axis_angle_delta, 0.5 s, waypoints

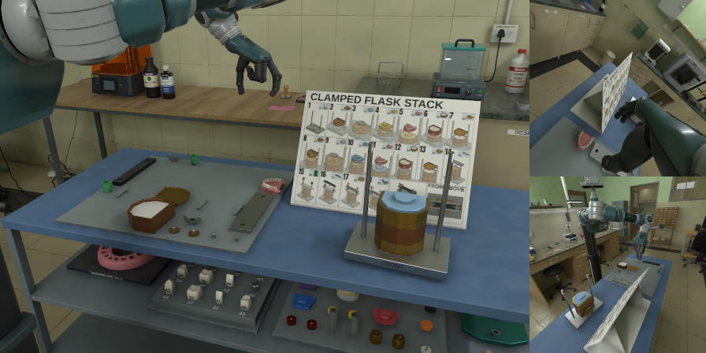R 603 -216 1131, -1 -1 -100, 3 -100 1, 68, tips 15 5 125, 24 88 125, 6 89 125, -10 40 66, -22 39 60. Base. Camera -450 -585 1397, 86 29 -41, 31 -95 -2

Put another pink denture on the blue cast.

position: 0.0 -1.7 -21.0; rotation: 0.79 -0.47 0.39 0.4; gripper: 6.9; thumb: 0.0 0.0 0.0; index: 0.0 0.0 0.0; middle: 0.0 0.0 0.0; ring: 0.0 0.0 0.0; little: 0.0 0.0 0.0
base: 0.0 0.0 0.0
